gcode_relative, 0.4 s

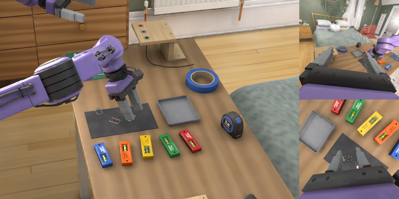R 580 -23 46, 32 -30 -90, -68 -73 1, 42. L 497 283 241, 85 -52 -10, -53 -85 -5, 94. Camera 282 -1146 1038, 23 74 -63, 96 -27 4

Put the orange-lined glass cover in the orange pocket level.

T1 G91 G1 X-0.1 Y5.8 Z-7.2 A0.4 B0.1 C-1.6 S42.4
T2 G91 G1 X0.0 Y0.1 Z0.0
